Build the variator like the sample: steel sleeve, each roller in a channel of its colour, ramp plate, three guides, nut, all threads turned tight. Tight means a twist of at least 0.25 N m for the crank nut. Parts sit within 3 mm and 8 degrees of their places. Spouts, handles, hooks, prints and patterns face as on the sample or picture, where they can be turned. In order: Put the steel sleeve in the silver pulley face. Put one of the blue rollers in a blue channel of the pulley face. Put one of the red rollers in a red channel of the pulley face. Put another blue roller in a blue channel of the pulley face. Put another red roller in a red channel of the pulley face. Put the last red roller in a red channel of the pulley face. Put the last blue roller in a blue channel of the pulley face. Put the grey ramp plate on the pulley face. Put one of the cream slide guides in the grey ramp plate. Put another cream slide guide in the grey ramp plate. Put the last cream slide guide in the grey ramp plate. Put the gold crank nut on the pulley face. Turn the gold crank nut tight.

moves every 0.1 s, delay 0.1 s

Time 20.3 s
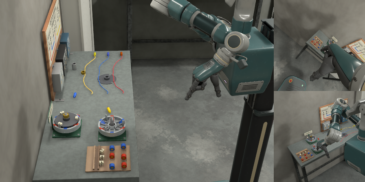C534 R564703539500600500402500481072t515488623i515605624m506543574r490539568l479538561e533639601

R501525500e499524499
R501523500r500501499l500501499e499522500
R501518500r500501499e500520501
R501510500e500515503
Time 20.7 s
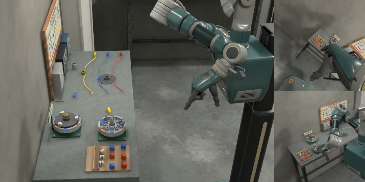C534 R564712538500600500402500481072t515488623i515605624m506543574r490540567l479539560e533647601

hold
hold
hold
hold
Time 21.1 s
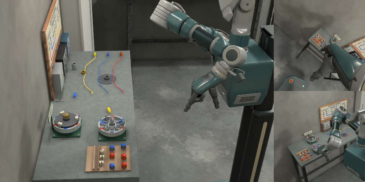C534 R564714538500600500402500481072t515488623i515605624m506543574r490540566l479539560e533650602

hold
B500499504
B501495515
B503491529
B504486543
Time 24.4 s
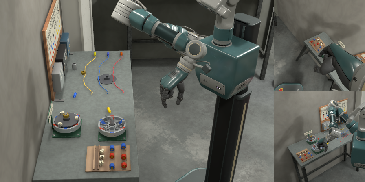C534 R535720554503600495408500460023t515521624i516573625m506543574r490540566l479539560e494653615

R449507528498516500500t501514497i501485497m500500498r500500497l500500498e482519553
R450508531497517500500t500503500i500497500m500501500r500500499l501500500e486522554
R452507533497517500500t501511498i501491498m500500498r500501498l500500499e491524555
R454507536497517501500t499493502i499508502m500500502r500500501l500500501e495526556
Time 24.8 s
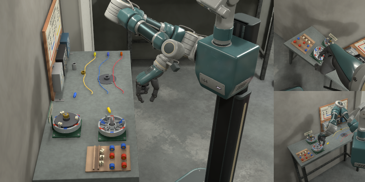C534 R509724568502599489401501487012t516528623i516565624m506544573r490540565l479539559e485664644

R455507538498517501500e499527556
R457507540498516501500r500500502e504528555
R459507542497516501500t500497500r500500501
R461507544497517501500
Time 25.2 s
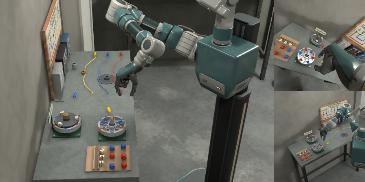C534 R490728585499599485401501511020t515522625i515571626m506543574r490540566l478539559e487676669

R464507546498517501500
R465506548498517502500
R467506549498517502500
R469507550498517502500
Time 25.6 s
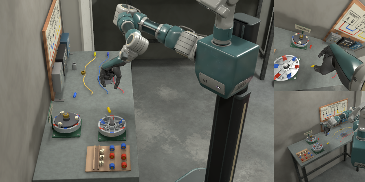C534 R475730602495598482405501532020t515522624i515571626m506543575r490540566l478539559e493687684

R471507551498517502500
R473507552498516502500
R475506553498516502500
R476506553498517503500e529527521
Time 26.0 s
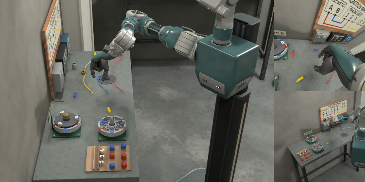C534 R461734625488597481416501555020t515522624i515571626m506543575r490540566l478539559e505701699

R476506553498517503500e527526517
R477506553498517502500
R477506554498517502500
R477506554499516503500e520512510
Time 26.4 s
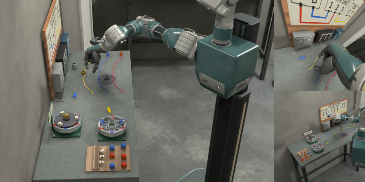C534 R449737651480596482435501576020t515522624i515571626m506543575r490540566l478539559e519712709

R477506554499516503500e516511507
R476506553499516503500e511509504
R476505553499516503500e508505503
R476506552499514503500e505503502
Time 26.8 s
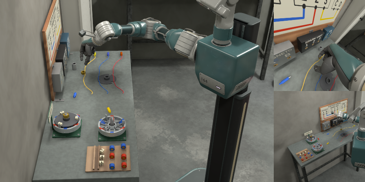C534 R439740672474595485452501588020t515522624i515571626m506543575r490540566l478539559e523715711

R476508551500511503500e503502501
R476511547500509503500
R478518534500506502500
R481524520500503501500e493498497
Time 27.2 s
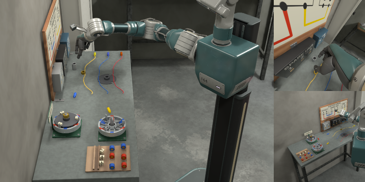C534 R428744695468594489468501595020t515522624i515571626m506543575r490540566l478539559e525716711

R487521508
R493514501
R498506499
hold
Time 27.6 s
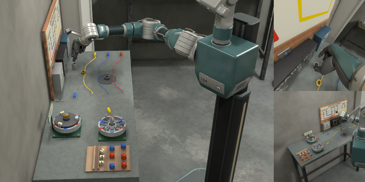C534 R422753701468594490471501596020t515522624i515571626m506543575r490540566l478539559e523715710

hold
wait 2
R502499498
R502498498
hold
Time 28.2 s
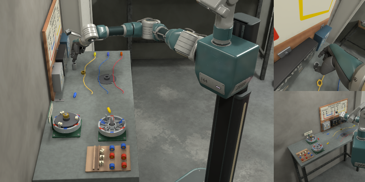C534 R422753700467594490471500596020t515522624i515571626m506543575r490540566l478539559e523715710

hold
hold
R502505499
R503512498
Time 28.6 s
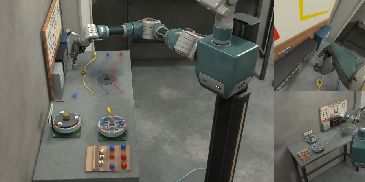C534 R422753700467594490471500596020t515522624i515571626m506543575r490540566l478539559e523715710

R503517498
R502517499t500503500i500496500e499503499
R502512500t500506500i500494500
R501505500i500494500
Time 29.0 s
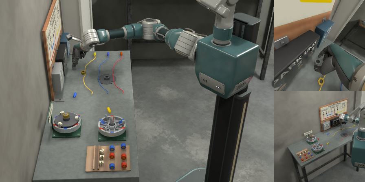C534 R423760700468594490471501596018t515523624i515570626m506543575r490540566l478539559e524716711

Rt500505500i500494500
Rt500504500i500494500
Rt500504500i500493500
Rt500503499i500495498
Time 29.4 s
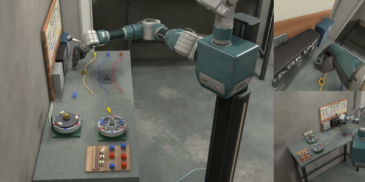C534 R423761700467594490471501596010t515528625i515564626m506543575r490540566l478539559e524716711

R501498499t501510497i502489496m500500497r500500498l500500498
R502492498t502517495i503484494r500500497l501500497
R503485494t502518494m500500497r500500497
R510482479t501518494i502484494m500500497r500500497l501501497
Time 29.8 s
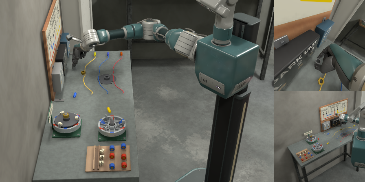C534 R423759699467594490471501596008t515529624i516561625m506544572r490540564l479539557e524716711

R518482462i502483494m500500497r500500497e496499498
R523485450501500500500t502517495m500500497r500500497l500500498e492498496
R524489444m500500497r500500497l500500498e487490495
R525491442e482482493
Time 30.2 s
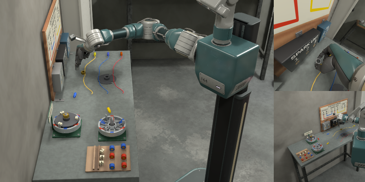C534 R430752683467594490471500596008t515529624i515562625m506544569r490540560l479540555e522715710

R526491442m500500497r500501497l500501498e479483490
R526490442e476484487
R526490442m500500497l500501498e471482481
R526491441500500500500
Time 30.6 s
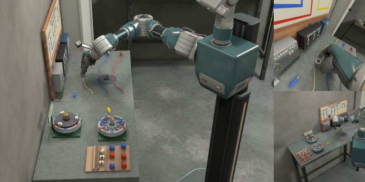C534 R441748658467594490471500596008t515529624i515562625m506544566r490541557l478541552e514708706

R526490441m500501498r500501499l500501499
R526490442
R526490442
R526491441r499502499e467467453
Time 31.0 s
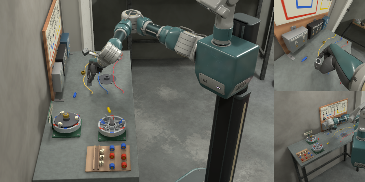C534 R451745633466594491471499596009t515529624i515562625m506545563r490542556l478542551e499697693

R527490441e470466446
R527489442e475469444
R527491442e480471440
R526490442e488464436
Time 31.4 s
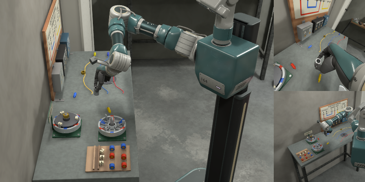C534 R462741609467594491471499596009t515529624i515562625m506545563r490543556l478542551e486684670

R526490442e497459433
R527490443e504463434
R526490446e509470437
R523492452e509482447
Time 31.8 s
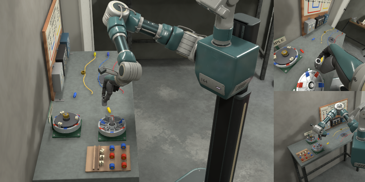C534 R473737584467594491472499596009t515529624i515562625m506545563r490543556l478542551e483668641

R519495461e510488458
R512502476e509492472
R506506489e505495485
R503505497e501499494
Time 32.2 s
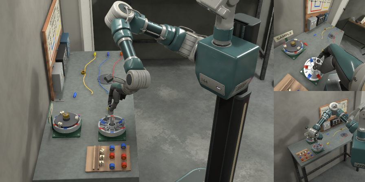C534 R479737569467594491472499596009t515529624i515562625m506545563r490543556l478542551e488660621

R502502500
hold
hold
R502504500501499501500
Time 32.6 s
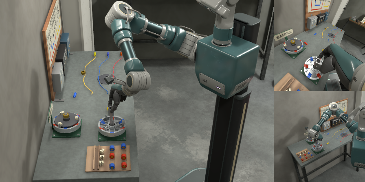C534 R479737569467594491472500596009t515529624i515562625m506545563r490543556l478542551e488660620

R503508501502499501500
R503510501
R502509501
R502508500
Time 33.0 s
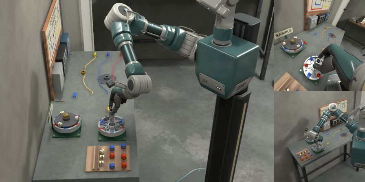C534 R480741570466594492471498596009t515529624i515562625m506545563r490543556l478542551e488662618

R502507500
R501506500
R501504500
R502503500
